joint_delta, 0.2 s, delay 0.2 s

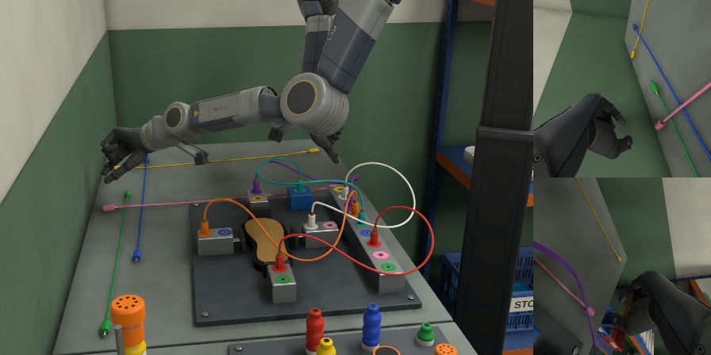R joints -32 64 -120 61 85 -105 147, 254 -7 91, -35 -38 -86, 59 -80 11, 11, tips 15 29 124, 15 66 125, 7 44 74, -9 40 66, -21 39 59. L joints 41 33 -64 53 2 -12 -26, 665 287 88, 57 48 -67, -71 70 -10, 11, tips 15 -28 124, 15 -66 126, 7 -44 74, -10 -40 66, -21 -39 59. Torso joints 761. Base. Camera -140 1314 593, 36 -85 -38, -92 -39 0

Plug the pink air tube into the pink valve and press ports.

R448437492383484553458499t500500500i500501500m500500500r500500500l500500500 L389480644356423607507501t500500500i500500500m500500500r500500499l500500500 B500500500
